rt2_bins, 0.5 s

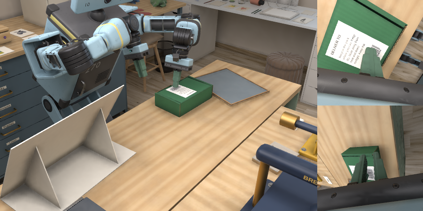R 417 -62 156, 37 -4 -93, -92 11 -38, 14. L 511 48 88, 3 -25 -97, -99 -12 0, 0. Base. Camera 1256 -1106 808, -50 69 -52, 81 59 0

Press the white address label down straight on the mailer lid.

0 128 128 128 128 128 128 222 125 128 115 128 128 128 255 128 128 128
